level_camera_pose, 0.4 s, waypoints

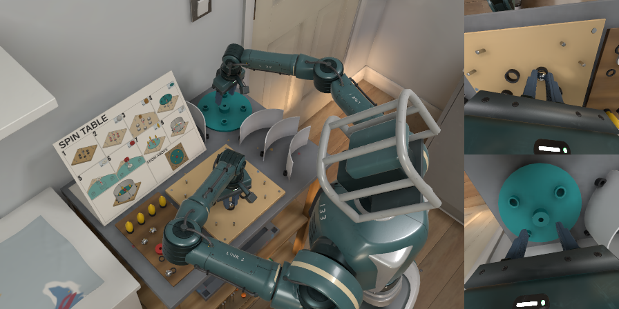R -1 1206 1171, -13 98 12, -68 0 -73, 56. L 20 1244 761, 0 100 0, -89 0 -45, 18. Base. Camera 1282, 2 80 60, 100 -2 0
R500801543487598512432500427056 L505811440500600500411500455018 B500500500

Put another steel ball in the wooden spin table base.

L505811440500600500411500455031
